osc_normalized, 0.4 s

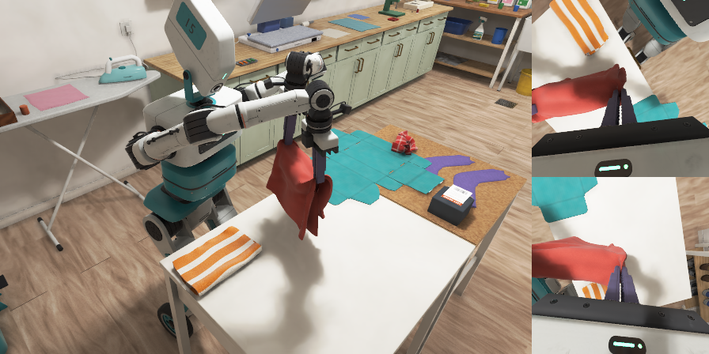R 546 -24 474, 7 10 -99, 82 -57 1, 4. L 360 100 474, -2 -5 -100, -82 58 -1, 6. Base. Camera 903 -832 1099, -45 67 -59, 82 58 3

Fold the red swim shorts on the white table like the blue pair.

[-0.010, -0.049, 0.018, 0.040, -0.023, -0.301, 0.92, 0.174, 0.165, 0.026, 0.070, -0.070, -0.292, 0.93, 0.000, 0.000, 0.000]
